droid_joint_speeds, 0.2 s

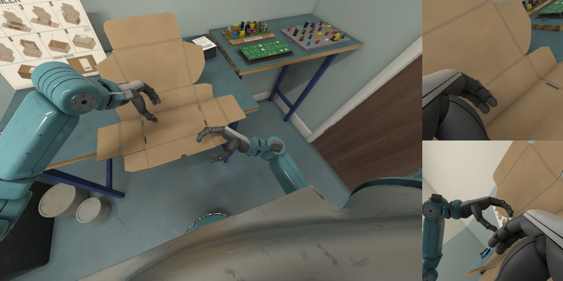R joints -4 12 0 115 110 -62 -6, 372 -75 844, -24 97 7, 95 23 21, 62, tips 15 8 124, 21 85 125, 4 85 125. L joints 67 29 -50 113 45 -81 56, 549 45 874, -5 -33 -94, -97 23 -3, 62, tips 15 -8 124, 21 -86 125, 4 -86 125. Torso joints 184. Base. Camera 186 -22 1219, 48 -17 -86, -33 -94 0

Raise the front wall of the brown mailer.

[-0.20, 0.05, -0.68, -0.31, 0.44, 0.06, -1.15, 0.36, 0.000, 0.000, 0.000, 0.000, 0.000, 0.000, 0.000, 0.000, 0.000, 0.32, 0.01, -0.18, -0.33, 0.62, 0.18, -1.33, 0.35, 0.000, 0.000, 0.000, 0.000, 0.000, 0.000, 0.000, 0.000, 0.000, 0.001, 0.000, 0.000, 0.00]
